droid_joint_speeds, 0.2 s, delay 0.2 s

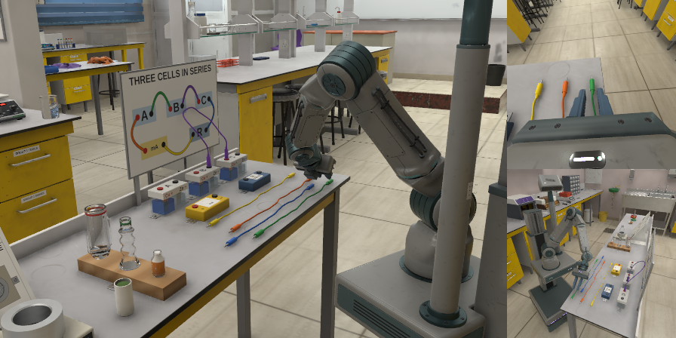R joints -69 35 -62 127 -47 31 -61, 512 -35 45, 37 -71 -60, -89 -45 -1, 21. Torso joints 314. Base. Camera -609 926 530, 81 -51 -30, -54 -84 -2

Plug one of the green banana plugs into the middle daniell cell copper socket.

[0.23, 0.22, 0.02, -0.01, -0.07, -0.26, 0.07, 0.81, 0.000, 0.000, 0.000, 0.00]
